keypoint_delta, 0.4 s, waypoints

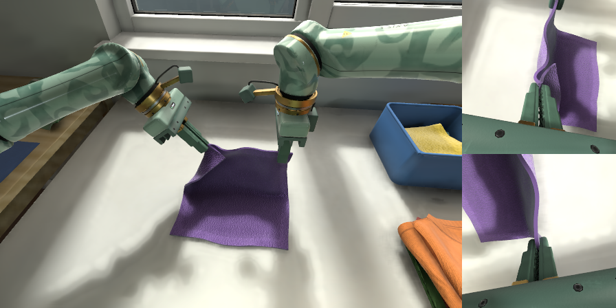R 110 349 333, 0 100 -5, 10 5 99, 3. L -65 344 361, 62 77 -10, -14 -1 -99, 4. Base. Head 6 46. Camera 461, 0 72 70, 100 0 0

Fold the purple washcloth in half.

R503534532500500505499499497 L509531532487509499488509508 B500500500 E501500
